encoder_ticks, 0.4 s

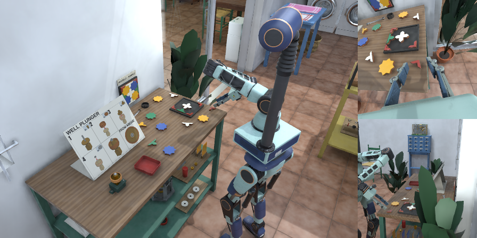R joints -18 77 -63 126 125 98 37, 499 -114 68, 63 38 -68, 51 -86 -1, 59. Torso joints 442. Base. Camera -627 1073 1153, 63 -48 -61, -60 -80 0
1847,2920,1335,3482,3467,3161,2466,59,442,0,0,2048

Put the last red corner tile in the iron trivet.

1855,2902,1349,3480,3456,3139,2458,59,442,0,0,2048
